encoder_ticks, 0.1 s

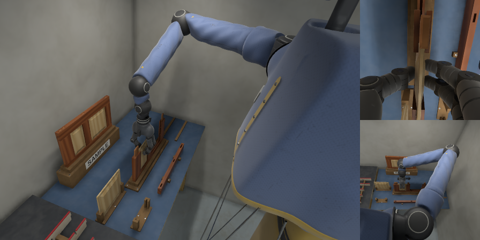R joints 92 34 -122 117 -61 -12 -9, 599 -154 181, -2 0 -100, -100 4 2, 9, tips 0 -17 176, 15 14 178, -15 15 178. Torso joints 930. Base. Camera 246 601 972, 19 -80 -58, -95 -30 11
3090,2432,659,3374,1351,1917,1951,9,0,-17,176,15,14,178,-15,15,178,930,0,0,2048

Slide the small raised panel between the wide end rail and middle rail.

3079,2430,656,3367,1359,1909,1945,0,0,4,166,15,-5,170,-15,1,172,930,0,0,2048
